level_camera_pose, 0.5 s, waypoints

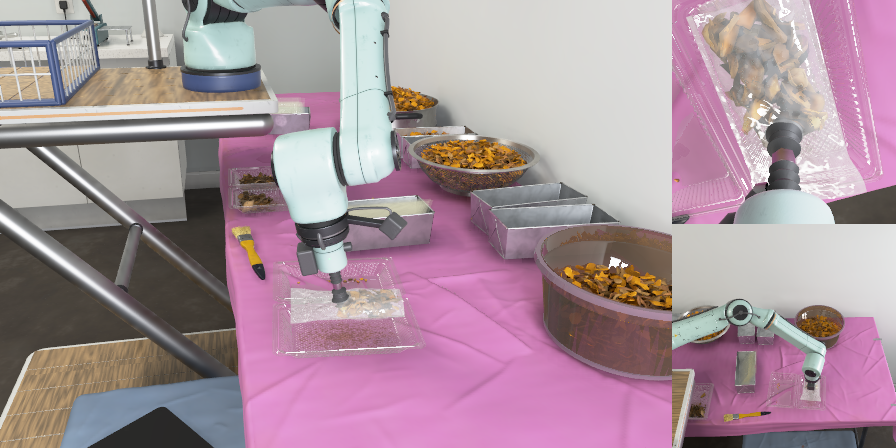R 8 419 702, 21 98 2, 0 2 -100, 0. Camera 479, 0 40 92, 100 0 0
R502605426521598502500502400000

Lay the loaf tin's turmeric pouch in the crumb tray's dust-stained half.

R502611426521598502500502400000
